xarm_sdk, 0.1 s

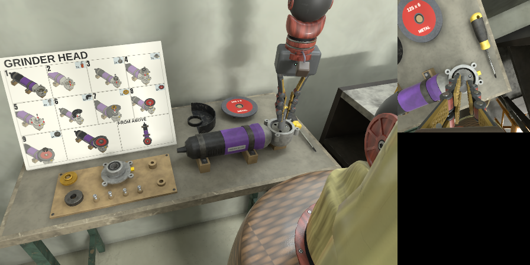R 425 -180 922, 0 0 -100, -50 -87 0, 11. Camera -31 256 1345, 71 -29 -64, -39 -92 -2
arm.set_servo_cartesian([424.6, -180.4, 922.5, -179.9, -0.1, -29.7])
arm.set_gripper_position(72)

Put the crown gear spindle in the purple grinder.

arm.set_servo_cartesian([424.2, -180.3, 922.9, -179.9, -0.1, -29.8])
arm.set_gripper_position(193)
